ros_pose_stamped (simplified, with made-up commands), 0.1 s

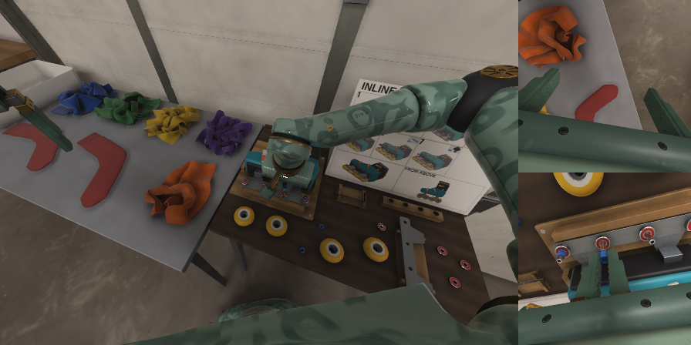R 426 -128 883, 15 -10 -98, 49 87 -1, 11. L 398 320 1108, 0 0 -100, -45 89 0, 110. Base. Camera 160 -12 1315, 60 -10 -80, -16 -99 0
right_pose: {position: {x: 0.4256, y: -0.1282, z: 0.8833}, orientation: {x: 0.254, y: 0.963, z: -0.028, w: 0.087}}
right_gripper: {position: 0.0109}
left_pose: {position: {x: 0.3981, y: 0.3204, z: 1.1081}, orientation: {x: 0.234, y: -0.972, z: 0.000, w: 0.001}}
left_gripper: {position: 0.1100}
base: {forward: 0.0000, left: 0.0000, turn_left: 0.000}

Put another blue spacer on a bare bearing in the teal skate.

right_pose: {position: {x: 0.4250, y: -0.1280, z: 0.8778}, orientation: {x: 0.254, y: 0.963, z: -0.028, w: 0.087}}
right_gripper: {position: 0.0000}
left_pose: {position: {x: 0.3983, y: 0.3202, z: 1.1080}, orientation: {x: 0.234, y: -0.972, z: 0.000, w: 0.002}}
base: {forward: 0.0000, left: -0.0001, turn_left: 0.000}
